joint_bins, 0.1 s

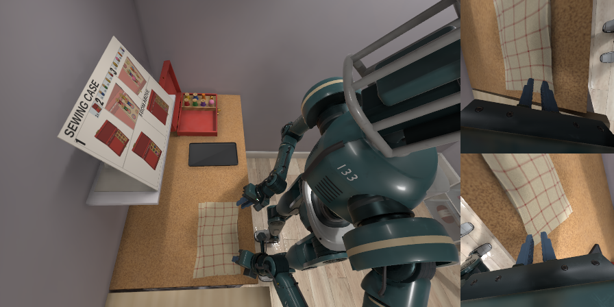R joints 0 25 -63 120 -19 -80 -7, 300 -62 62, 56 6 -82, 80 -29 53, 16. L joints 31 56 -86 124 8 -56 -23, 328 160 61, 46 -21 -86, -81 29 -51, 16. Torso joints 509. Base. Camera 419 292 949, -7 -58 -81, -100 3 7

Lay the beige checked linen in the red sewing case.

131 123 128 127 132 120 138 125 139 124 125 124 148 127 110 122 128 128 128 128
